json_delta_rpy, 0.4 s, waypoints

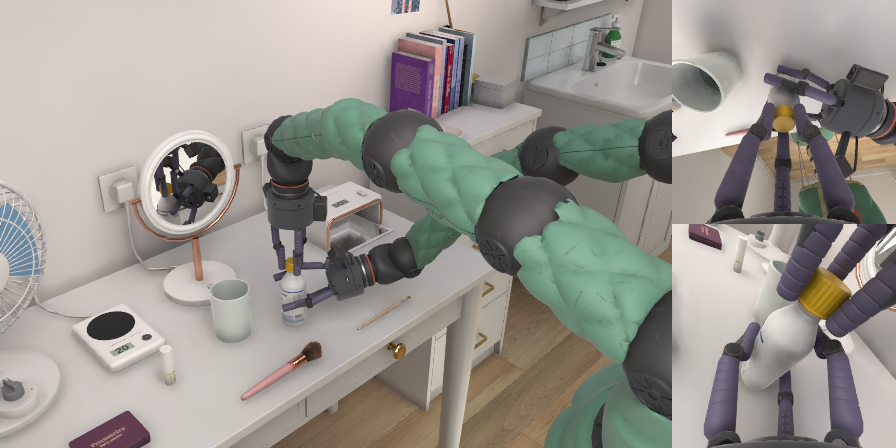R 740 74 54, 50 84 -21, 52 -10 85, 61. L 724 65 129, 0 1 -100, 20 -98 -1, 26. Camera -81 726 787, 63 -60 -48, -69 -72 0

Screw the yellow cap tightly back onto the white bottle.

{"right": {"position": {"x": -0.7, "y": 0.4, "z": -0.9}, "rotation": {"roll": 0.1, "pitch": 0.0, "yaw": 0.9}, "grip": 0.90}, "left": {"position": {"x": 0.0, "y": 0.2, "z": -0.8}, "rotation": {"roll": 0.0, "pitch": 0.1, "yaw": -0.8}, "grip": 0.46}}
